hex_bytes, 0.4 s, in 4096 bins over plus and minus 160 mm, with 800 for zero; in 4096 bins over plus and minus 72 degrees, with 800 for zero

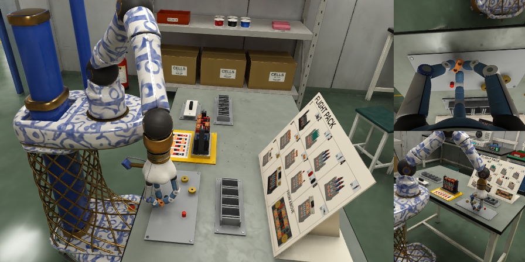R -80 626 628, 0 100 0, 61 0 79, 16, tips 0 -18 147, 13 8 146, -13 8 146. Base. Camera 658, 2 53 85, 100 -4 0

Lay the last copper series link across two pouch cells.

82288075580780282BFD1800800800800800800800800800800800800
